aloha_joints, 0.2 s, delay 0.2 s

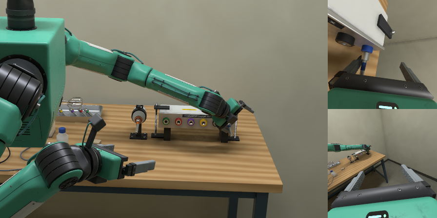R joints -28 33 56 140 -66 72 -38, 348 -359 371, 63 74 -24, 76 -65 -1, 110. L joints 56 49 -72 73 10 -57 -28, 781 534 118, 67 52 -53, 64 -4 77, 109. Torso joints 770. Base. Camera 351 -1461 883, 6 94 -34, 100 -5 4
[0.969, 0.863, -1.248, 1.266, 0.182, -0.991, -0.486, 1.00, -0.494, 0.583, 0.984, 2.443, -1.157, 1.265, -0.657, 1.00, 0.770, 0.000, 0.000, 0.000]

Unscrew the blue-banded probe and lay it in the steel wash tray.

[1.035, 0.838, -1.290, 1.258, 0.462, -1.193, -0.803, 0.53, -0.491, 0.588, 0.980, 2.441, -1.159, 1.263, -0.654, 1.00, 0.770, 0.000, 0.000, 0.002]
